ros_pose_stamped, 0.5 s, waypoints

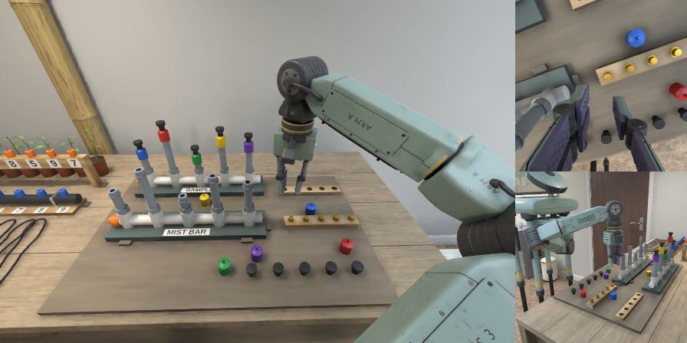R 649 -79 158, 0 0 -100, -31 -95 0, 26. Base. Head 0 35. Camera 244 0 488, 81 0 -58, 0 -100 0
pose: {position: {x: 0.6487, y: -0.0789, z: 0.1577}, orientation: {x: 0.987, y: -0.159, z: -0.001, w: 0.000}}
gripper: {position: 0.0261}
base: {forward: 0.0000, left: 0.0000, turn_left: 0.000}
head: {pan: 0.003, tilt: 0.618}

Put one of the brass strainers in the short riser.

pose: {position: {x: 0.6486, y: -0.0915, z: 0.0802}, orientation: {x: 1.000, y: 0.012, z: 0.003, w: 0.000}}
base: {forward: -0.0005, left: 0.0001, turn_left: 0.000}
head: {pan: 0.004, tilt: 0.616}
